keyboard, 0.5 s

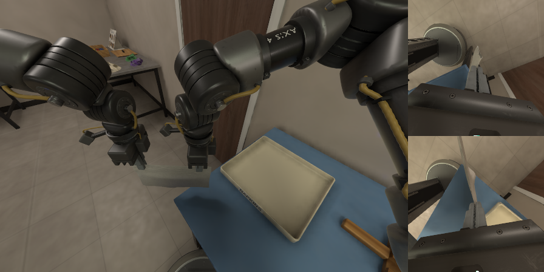R -14 357 243, 0 100 1, 1 -1 100, 2. L -195 357 251, 0 100 0, 2 0 100, 2. Base. Head 0 43. Camera 1346, 0 68 73, 100 0 0

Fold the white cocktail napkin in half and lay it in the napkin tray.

R> d1 x2 L> x2 B 0 0 -17.7
